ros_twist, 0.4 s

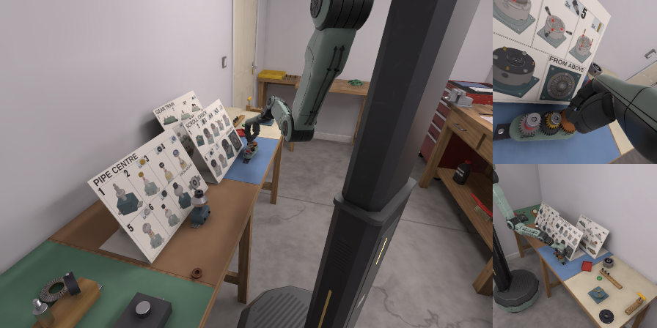R 623 -286 77, 5 0 -100, 100 -5 5, 0, tips 34 56 142, 30 70 150, 8 71 149, -13 49 73. Base. Camera -276 648 654, 62 -62 -49, -69 -72 3

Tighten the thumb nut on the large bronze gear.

twist: {linear: {x: 0.008, y: 0.001, z: 0.002}, angular: {x: -0.02, y: 0.00, z: 0.14}}
gripper: {position: 0.035}
thumb: {thumb_x: -0.018, thumb_y: -0.013, thumb_z: 0.003}
index: {index_x: 0.002, index_y: 0.016, index_z: 0.004}
middle: {middle_x: -0.001, middle_y: 0.004, middle_z: 0.000}
ring: {ring_x: 0.000, ring_y: -0.004, ring_z: 0.009}
cmd_vel: {linear: {x: -0.001, y: 0.000}, angular: {z: -0.002}}
